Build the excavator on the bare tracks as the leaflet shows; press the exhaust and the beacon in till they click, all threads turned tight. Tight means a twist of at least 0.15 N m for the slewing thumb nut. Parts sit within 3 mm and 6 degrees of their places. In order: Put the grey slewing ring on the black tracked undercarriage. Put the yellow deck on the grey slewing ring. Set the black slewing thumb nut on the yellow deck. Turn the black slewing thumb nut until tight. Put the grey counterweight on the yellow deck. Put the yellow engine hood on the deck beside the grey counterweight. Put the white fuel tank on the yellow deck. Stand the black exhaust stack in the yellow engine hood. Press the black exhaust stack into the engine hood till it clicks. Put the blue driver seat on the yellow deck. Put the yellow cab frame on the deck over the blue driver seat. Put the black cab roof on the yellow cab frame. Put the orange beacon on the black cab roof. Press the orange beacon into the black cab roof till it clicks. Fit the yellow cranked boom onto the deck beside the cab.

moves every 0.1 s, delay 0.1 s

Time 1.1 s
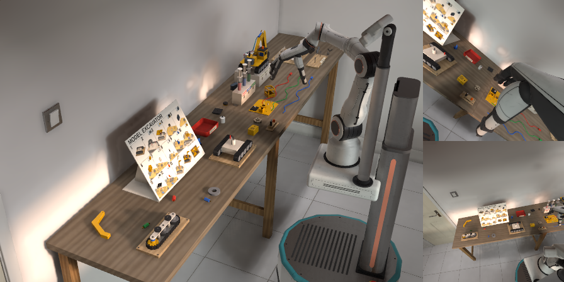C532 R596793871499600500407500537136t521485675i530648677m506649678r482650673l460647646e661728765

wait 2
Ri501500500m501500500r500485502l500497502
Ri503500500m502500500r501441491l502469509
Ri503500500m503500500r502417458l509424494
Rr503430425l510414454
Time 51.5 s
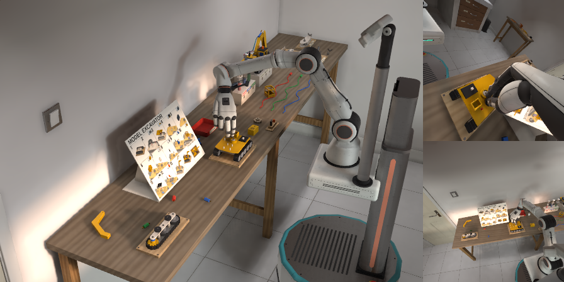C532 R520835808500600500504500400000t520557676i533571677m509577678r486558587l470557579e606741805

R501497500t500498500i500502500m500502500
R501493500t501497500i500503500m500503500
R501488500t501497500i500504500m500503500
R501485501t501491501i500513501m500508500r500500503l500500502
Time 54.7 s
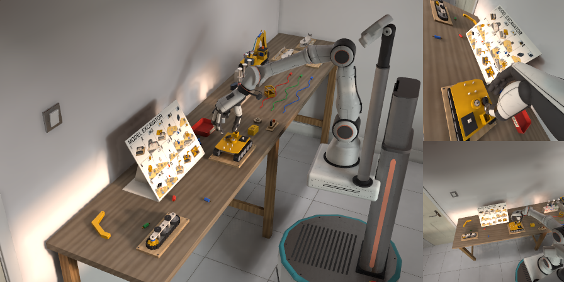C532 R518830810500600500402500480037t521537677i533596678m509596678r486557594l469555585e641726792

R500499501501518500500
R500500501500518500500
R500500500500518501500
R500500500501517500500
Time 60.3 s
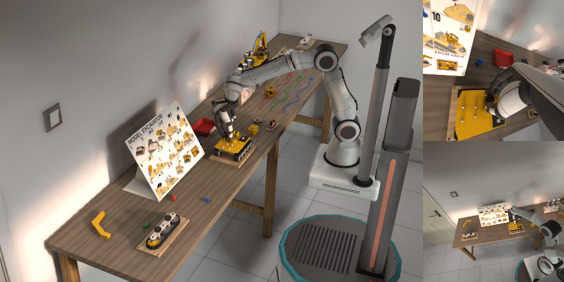C532 R518838810522595478454530584029t521541677i534591678m509592678r486557593l470556584e621731790

Ri500501500
Rt500502500i500499500m500499500
Rt500506500i500495500m500495500
R501501501
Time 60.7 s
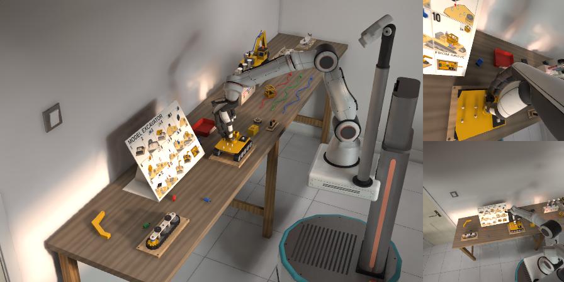C532 R518838810522595478454530584028t521542677i534591678m509592678r486557593l470556584e621731790

Rt500506500i500495500m500495500
Rt500502499i500499500m500499500
Rt501507498i500498499m500499499l500500499
Rt501511496i499496498m500497498r500500496l500500496
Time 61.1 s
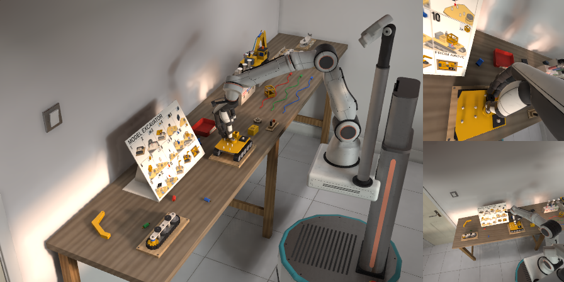C532 R518838810522595478454530584021t521544677i534586678m509587678r486557593l470556584e621731790

Rt501513496i499495498m500495498l501500496
Rr500500496l501501496
R501499500r499500496l501501496
R501495500r499500496
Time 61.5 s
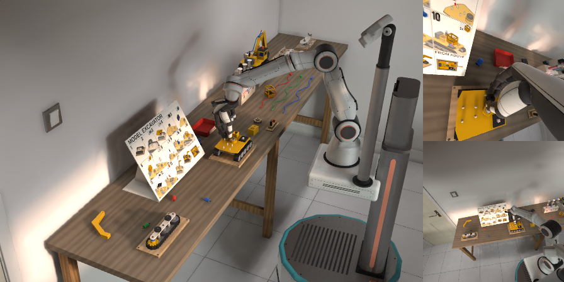C532 R518839810522595478454530584019t521546676i534586678m509587678r486557589l470556580e621731790

R501489500t501511497r500501496l500501497
R501486500501495501500r500501496l500501497
R502487499503489503500
R502489498505484505500r500501496l500501497
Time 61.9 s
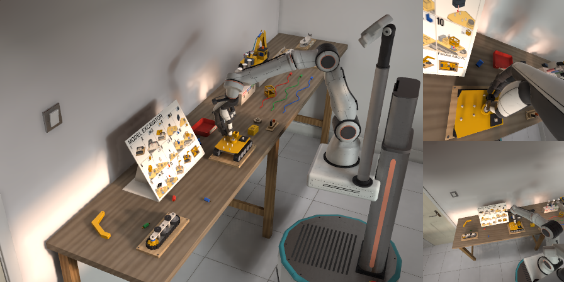C532 R518835810522596480450528582019t521547676i534586678m509588678r486558584l470558575e623731790

R503491497505483506500
R504493496505483506500
R506495496505483507500r499502499l500501499
R507496495504483508500
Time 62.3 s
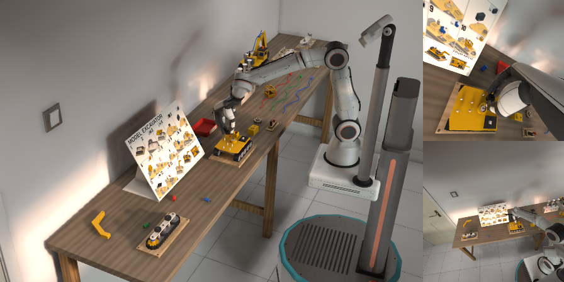C532 R518831810517598493429517568019t521547676i534586678m509588678r486559581l469559573e631728789

R508498495503483508500
R508499495502483507500r500502499
R508500496502483507500
R508500496502483508500
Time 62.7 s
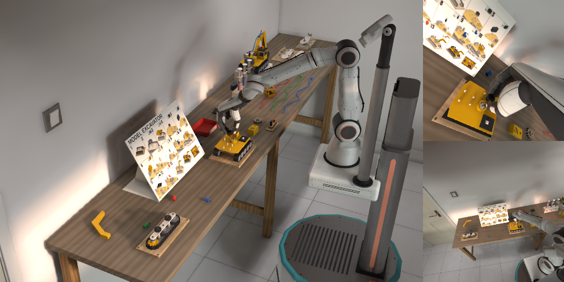C532 R520831808507600502412505547019t521547676i534586678m509588678r486561580l469560572e643726788

R509500496501483508500
R508500496500485507500
R507500497499487506500
R506501498499488506500
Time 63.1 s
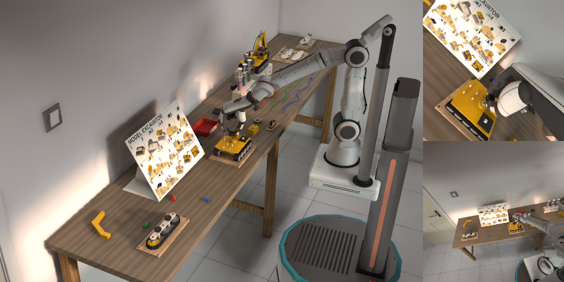C532 R523831806495600504403494524019t521547676i534586678m509588678r486561579l469560572e652725788

R506500498499490505500
R505500499499492504500
R505500499499492504500
R505501499499493503500
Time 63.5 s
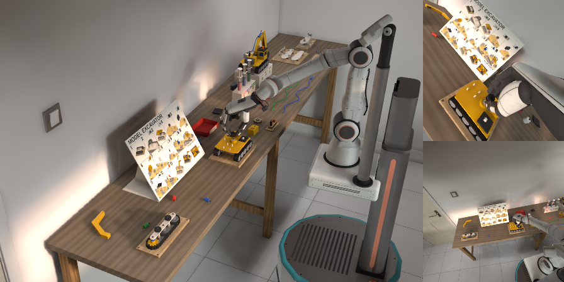C532 R525832805487599502401487509019t521547676i534586678m509588678r486561579l469560572e657725787

R504500499500494502500
hold
R501499499499499501500
R500499500
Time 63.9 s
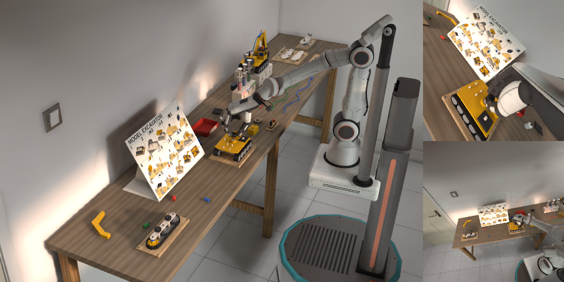C532 R525832804484599501401484502019t521547676i534586678m509588678r486561579l469560572e658725787

hold
hold
R500501501t500510498m499494498
R500502501
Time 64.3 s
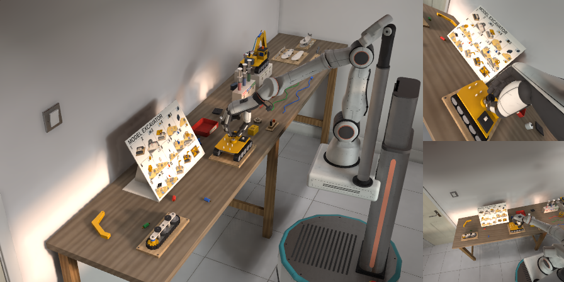C532 R525832804484599500401484502019t521547676i534586678m509588678r486561579l469560572e658725787

R500505501
R501507501
R501508501
R501507500
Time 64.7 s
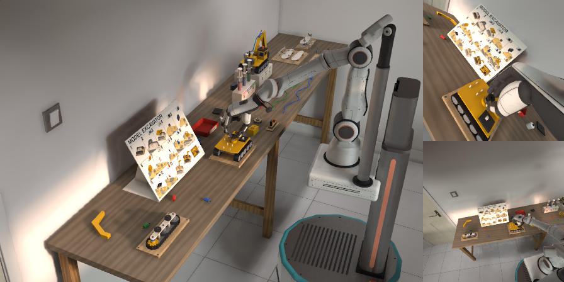C532 R525834805484599500401484502019t521546677i534586678m508587678r486561579l469560572e656725787

R501504500
hold
hold
R501501501500502500500t501515496i499493498m500494497
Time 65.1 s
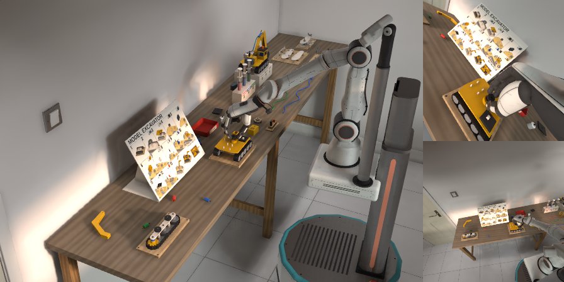C532 R525835805484599500401484502018t521546677i534586678m508586677r486561579l469560572e656725787

R500501500500505500500t501516495
R500501500500506500500i498492498m500493497
R500501500500505500500
R500501500500505500500
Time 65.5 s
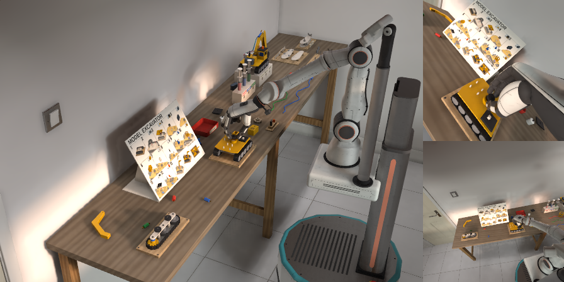C532 R525835805484599501402484509018t521547676i534586678m508586677r486561579l469560572e656725787

R500501500500506500500
R500500500500506500500
R500501499500505500500
R500501499500505500500
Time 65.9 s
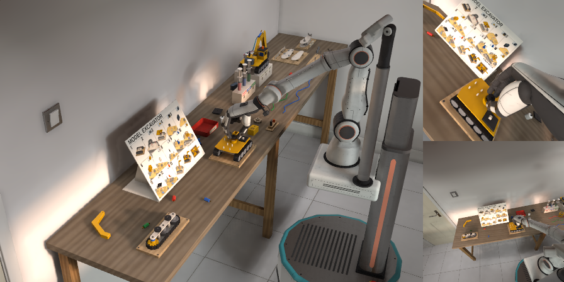C532 R525836805484599503403484517017t520547676i534586678m508586677r486561579l469560572e657725787

R500501499500505500500
R500501499500505500500
R500501500500505500500
R500501500500505500500t504515496
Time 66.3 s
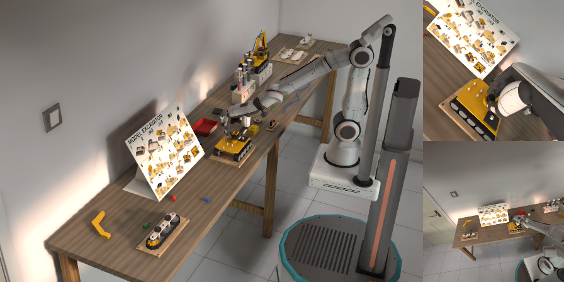C532 R525836804484599504404484524017t519547676i534585678m508587677r486561579l469560572e657725787

R500501499500507500500
R500501499500511500500
R500501499500515500500
R500500499500517500500
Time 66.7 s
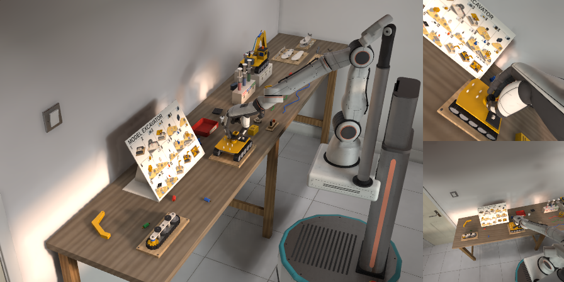C532 R525836804485599506409484537017t519547676i534585678m508587677r486561579l469560572e657725788

R499500499500518500500
R499500499500519500500
R499500499500520500500t505515496
R499500499501519500500
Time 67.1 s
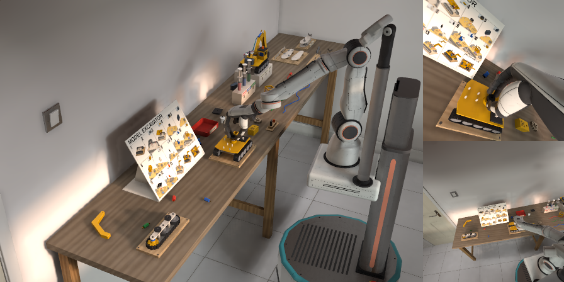C532 R525835804487599510422484561017t520547676i534585678m508587677r486561579l469560572e653725788

R499500500501519500500
R499500500500519500500
R498500500500519499500
R498500500500519499500
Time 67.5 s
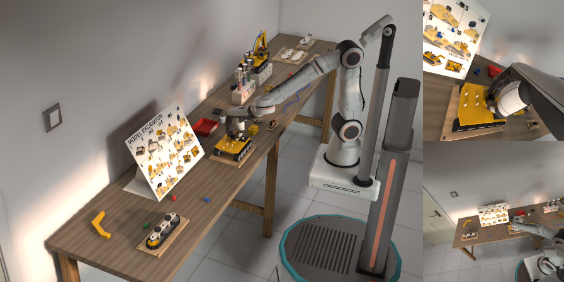C532 R525836804490599513443483580017t521547676i534585678m508586677r486561579l469560572e645725786

R498500500500519500500
R498500500500518500500
R498499500500519500500
R498499500500519500500
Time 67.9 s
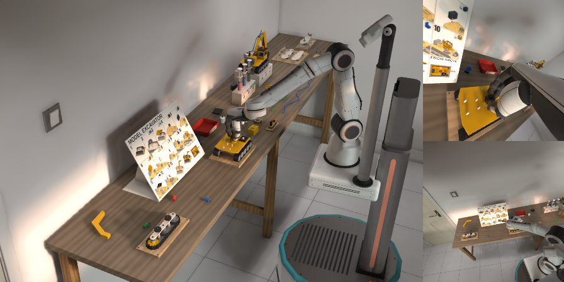C532 R525836804495599515468484593017t521547676i534585678m508586677r486561579l469560572e634727784

R498499501500519500500
R498499501500519500500
R498499501500518500500
R498499501500512500500
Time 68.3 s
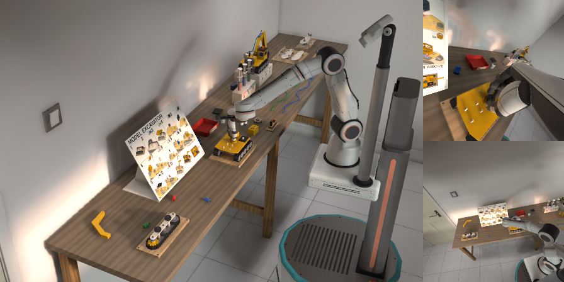C532 R525836804499599516495484599017t521547677i533585678m508586677r486561579l469560572e624730781

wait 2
Rt503513496i499495498m500495498
Rt501505499i500498499m500498499
Rt500499500i500501500m500501500
Rt500499500i500501500m500501500
Rt501499500i500502500m500502500
Rt501498500i500503500m500502500
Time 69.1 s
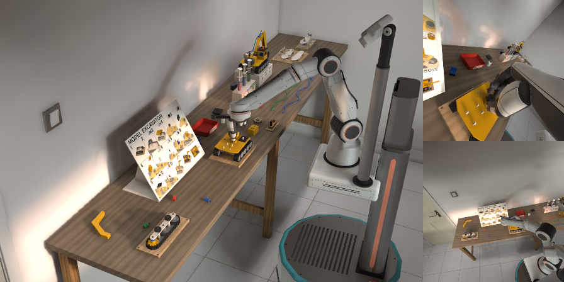C532 R524836804501599516502484599021t520545677i534586678m508587677r486561579l469560572e620732780

Rt501495500i500506500m500505500r500499501l500499501
R501499500t501489499i500511500m500512500r500497504l501497504
Rt500486500i500515501m501516501r500498504l502496506
Rt500484500i500517501m501518501r500498509l501498507
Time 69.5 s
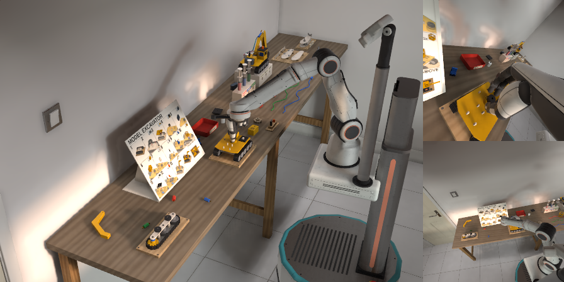C532 R524836804501599516502484599033t521539677i534592678m508594677r486560581l469558574e620732780

Rt500483500i500517500m500517500
Rt500482500i500517500m500517500r500499504l500500503
Rt500483500i500517500m500516500r500500503l500500502
Rm500509500r500500503l501500502
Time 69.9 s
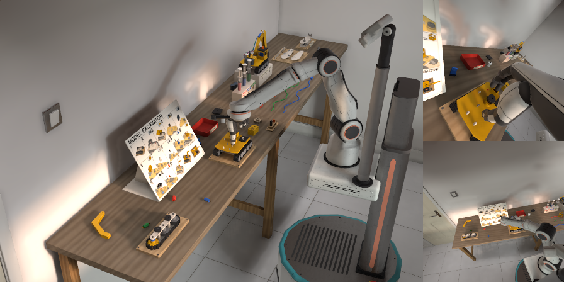C532 R524836804501599516502484599076t521518677i534615678m509617678r486558590l469556581e620732780

Rl501500503
Rr500499502
Rr500499502
R501496501l500500501
